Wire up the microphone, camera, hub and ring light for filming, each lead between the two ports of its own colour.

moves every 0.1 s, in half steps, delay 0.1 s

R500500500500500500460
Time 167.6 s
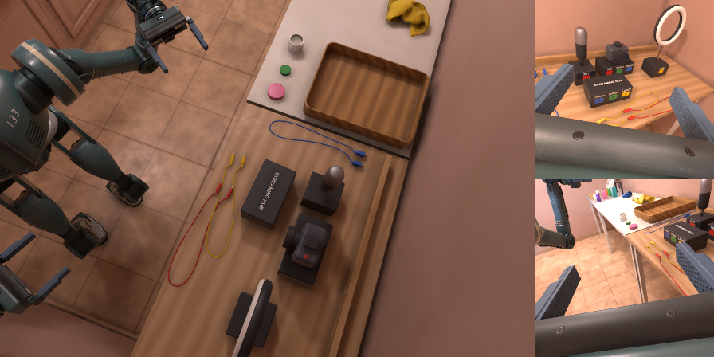C571 R389723280563512577577497437110e313777256 L458707401559516421419505441110e410771448

R506500518497498503460
R515498542490498508460
R521502570485496513460
R520508593480494516460
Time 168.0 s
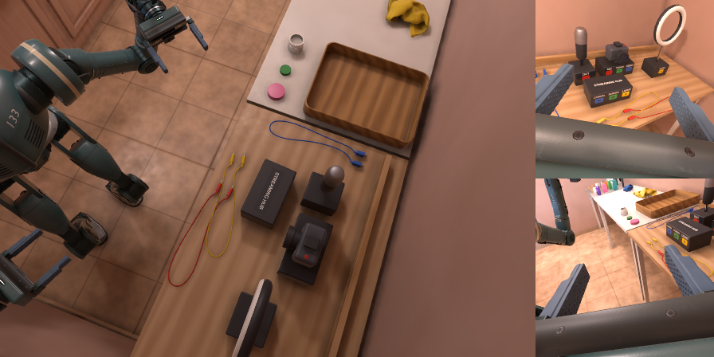C571 R391724288561520577578498438078e316775254 L458707401559516421419505441110e410771448

R515516604477492519460
R510520607473492520460e559464495
R509524607473490520500
R507528606473490520500
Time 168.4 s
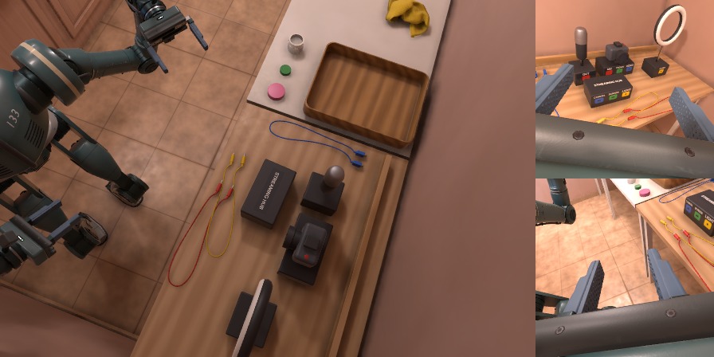C571 R394728311552542574583498444042e328767253 L458707401559516421419505441110e410771448

R503534603470492522500
R502536601471492520500
R500540600471490518500
R496544598471490518500e580462545
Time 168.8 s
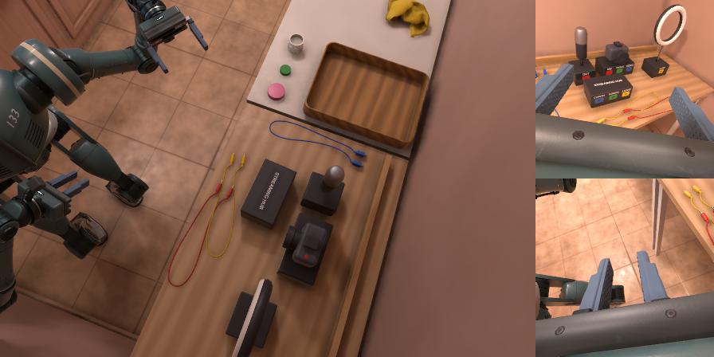C571 R394735333539564566586499449029e344757257 L458707401559516421419505441110e410771448

R493550593473492519500
R490552588476494515500
R490548572479494512500
R490540551486496509500
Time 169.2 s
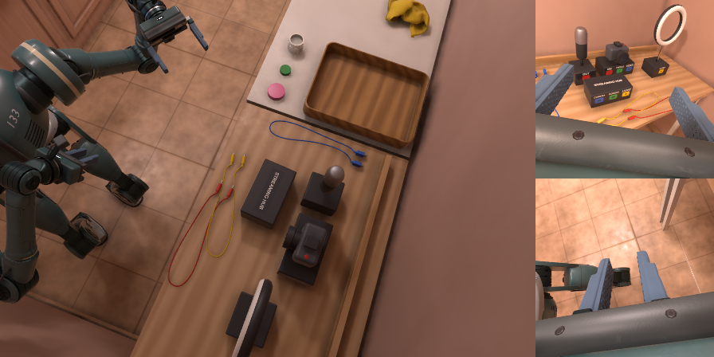C571 R393745350529578555589500454029e355752265 L458707401559516421419505441110e410771448

R493526529493498505500
hold
R500502502
hold
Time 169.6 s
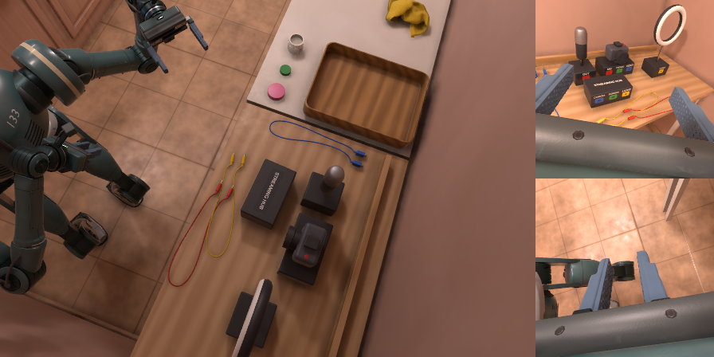C571 R392750355526582551589500455029e359751270 L458707401559516421419505441110e410771448

hold
B503501501
B510503505
B520506510
B530510514
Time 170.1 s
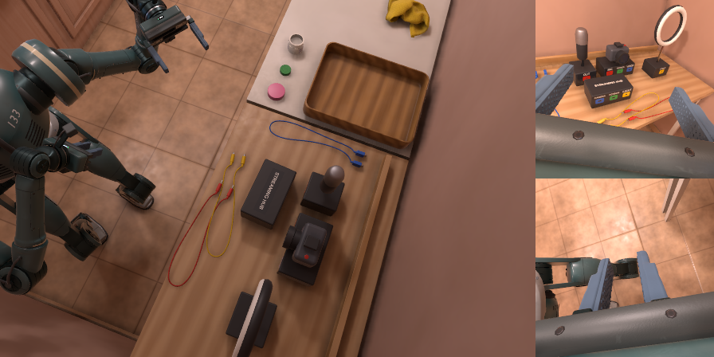C571 R394749355526582552590500456029e364751269 L460706402560516421420505440110e412771448

B539513518
B547516523
B553518526
B559520529
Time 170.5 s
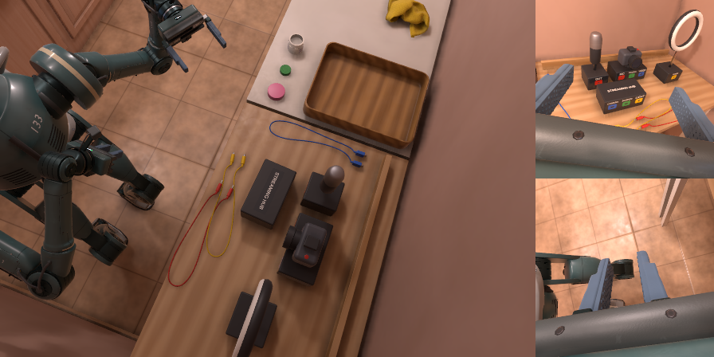C571 R409749353523582553592500460029e382751267 L473707403563516424423505436110e422771447

B563521530
B565522531
B565522532
B564522532
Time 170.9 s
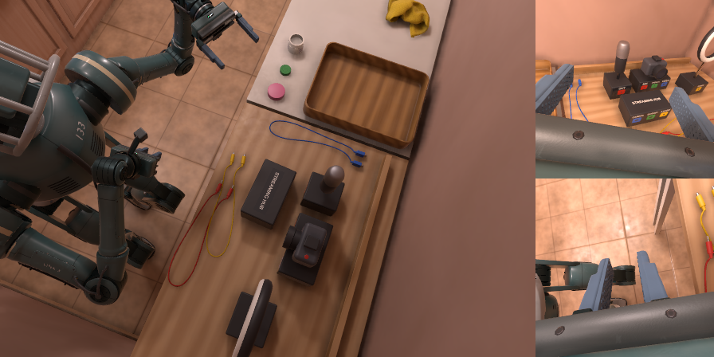C571 R436749353518582555595500468029e417751264 L496707408570516430429505430110e441771448

B562521530
B558520528
B552518525
B546515522
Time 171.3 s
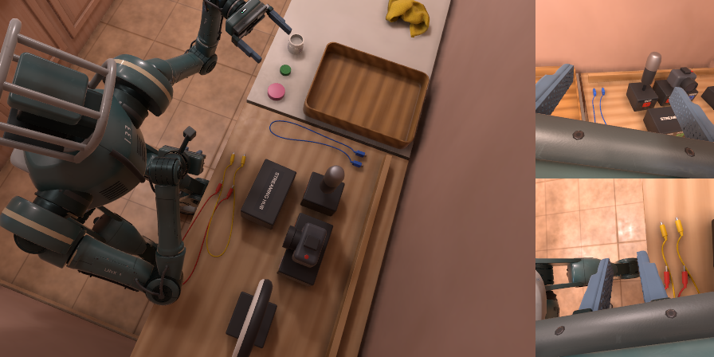C571 R467750355513582556598500478029e459751266 L520707416576516438436505423110e463771450

B538512519
B529509515
B519506509
B509503504
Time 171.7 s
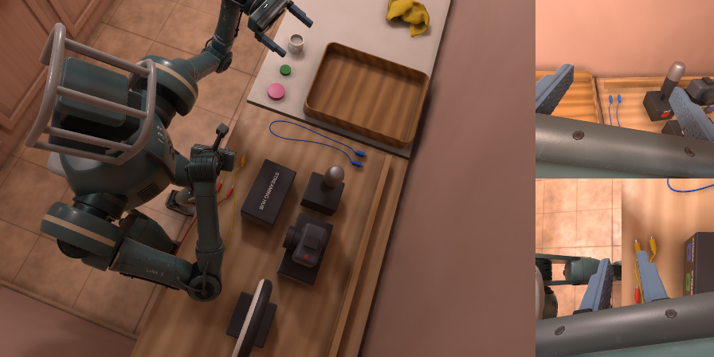C571 R482750358510582557599500483029e477751267 L532707421580516442440505420110e472771452

hold
hold
hold
hold
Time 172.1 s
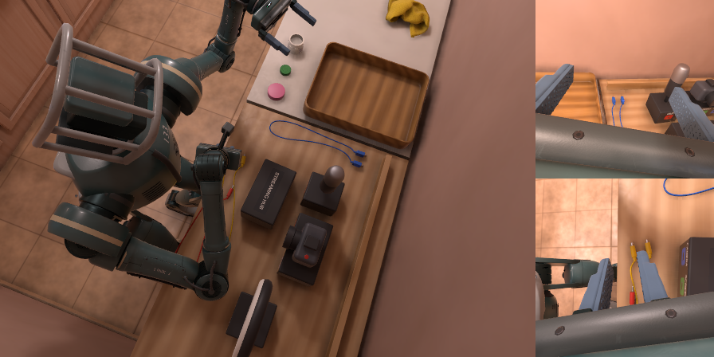C571 R483749358510582557599500483029e477751268 L533707422580516442441505420110e473771452

hold
hold
R493522505
R486548507
R491574504
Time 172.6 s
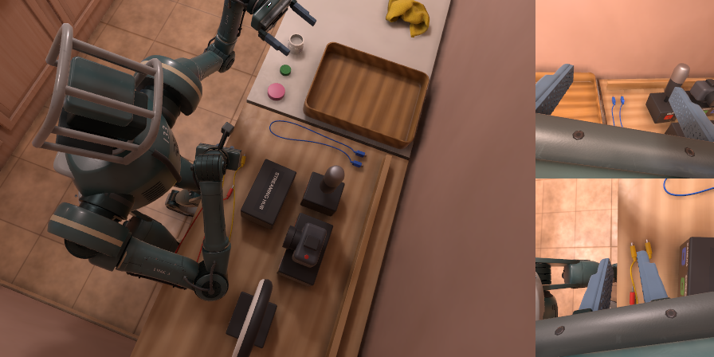C571 R483751358510582557599500483029e477752267 L533707422580516442441505420110e473771452

R500592500
R507598497
R509592498500498500500
R511576498
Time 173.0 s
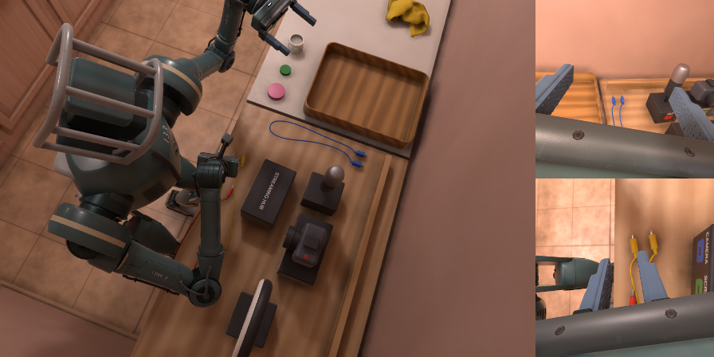C571 R482772358510582557599500484029e468765262 L533707422580516442441505420110e473771452

R509554498
R506528499
hold
R500500500
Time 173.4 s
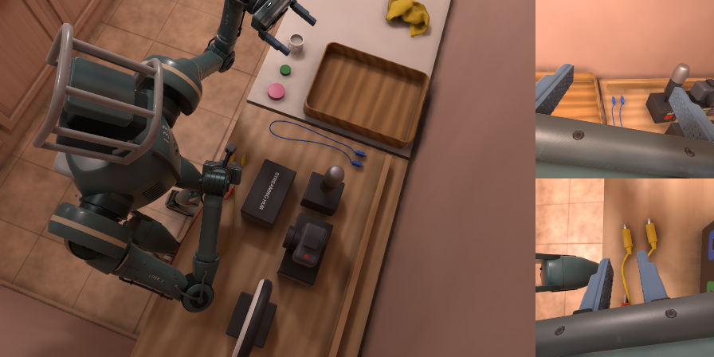C571 R484782358509582557599500484029e465768260 L533707422580516442441505420110e473771452

hold
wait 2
R504510511491500502500
R507520524485500503500
R509528533479500503500
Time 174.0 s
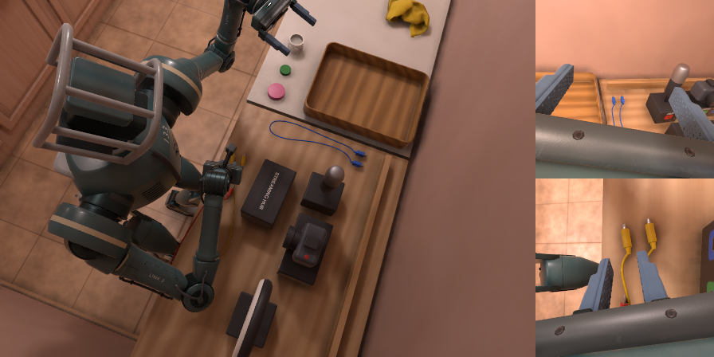C571 R484782359509583555599500484029e466768262 L533707422580516442441505420110e473771452

R508530535477500503500
R507532532479500503500e520494558
R506534526485500503500e510502545
R503534515491500502500
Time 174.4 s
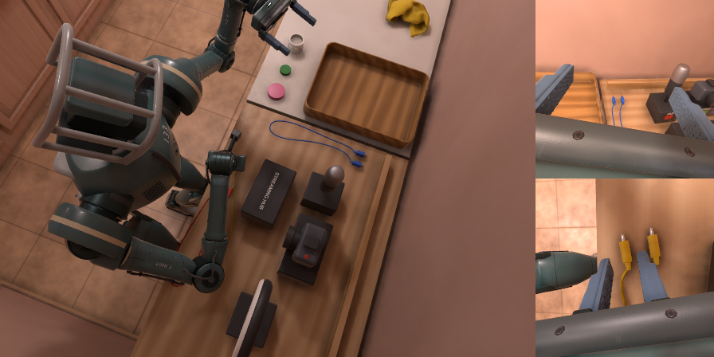C571 R486790367506591540599500484029e472765276 L533707422580516442441505420110e473771452

R501530504
R500526500
R500520500
R500512500
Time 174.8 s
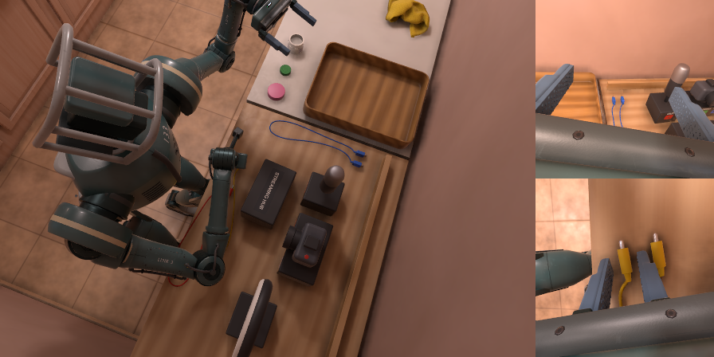C571 R486796368506592538599500484029e472767276 L533707422580516442441505420110e473771452

hold
hold
R500508500500500500471 L500500500500500500460
L500500500500500500460
L502500500500500500460
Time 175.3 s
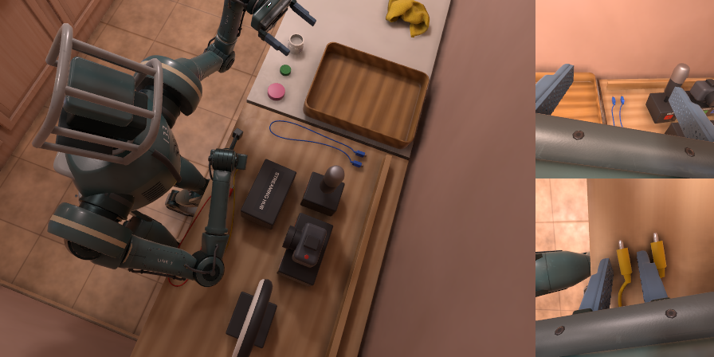C571 R486796368506592538599500485022e471767276 L533707422580516442441505420101e473771452

L502500500500500500460
L502500500500500500460
L500500500500500500460
L500500500500500500460
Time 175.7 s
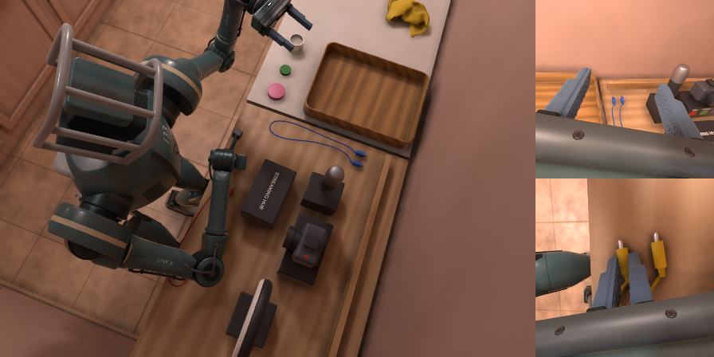C571 R486796368506592538599500485011e471767276 L533707422580516442441505420065e473771452

L500502500500500500460
L502502500500500500460
L502500502500500500460
L502500502500500500466
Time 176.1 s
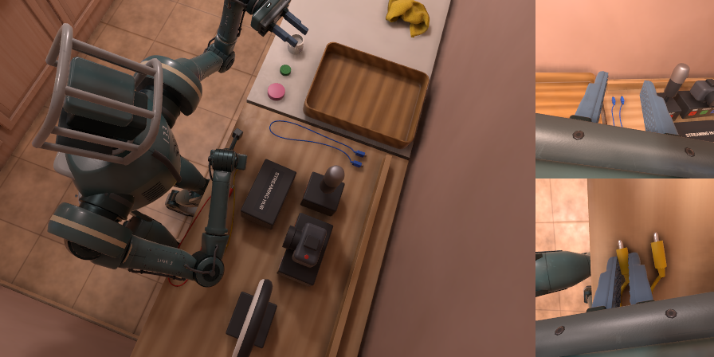C571 R486796368506592538599500485011e471767276 L533707422580516442441505420029e473771452

hold
hold
hold
hold
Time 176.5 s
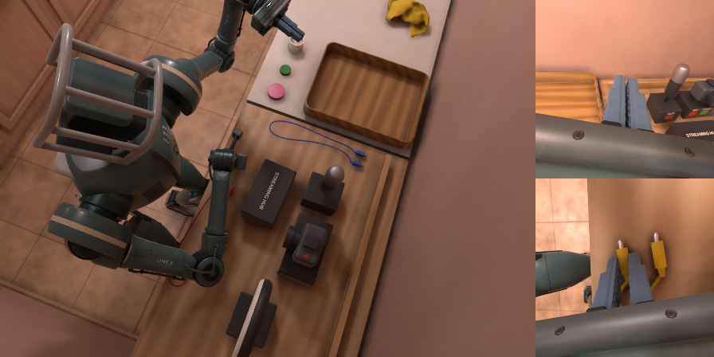C571 R486796368506592538599500485011e471767276 L533707422580516442441505420000e473771452

hold
R500494500 L511496507
R500468498498502502500 L526488520
R501436486502508502500 L548478525
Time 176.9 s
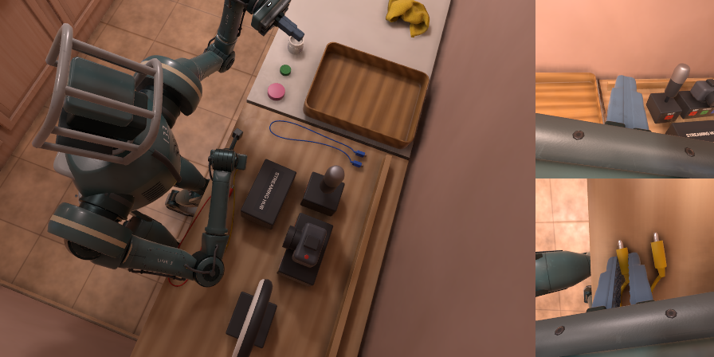C571 R486795368506592538599500484011e472766277 L535706423580516442441505420000e473770453

R502414466505516505500 L571468520
R503406449506524510500 L580470490
R501404443506526510500 L574480447
R499408440506528510500e507462459 L555492412500504502500
